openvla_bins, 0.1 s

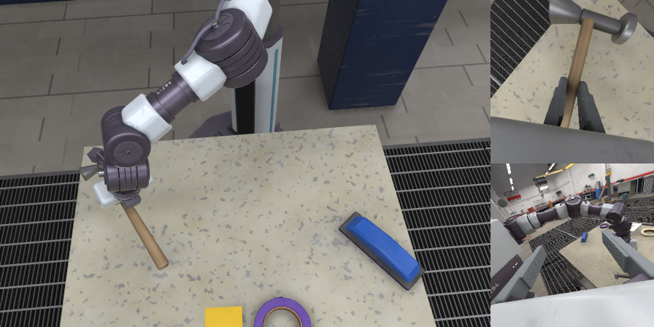R -375 -365 764, 89 43 -18, -46 79 -39, 104. L -281 76 922, -31 28 91, 81 -42 41, 19. Camera 1893, -1 -50 -87

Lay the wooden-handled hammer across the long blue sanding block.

128 128 128 128 128 128 255 128 127 128 128 128 128 1
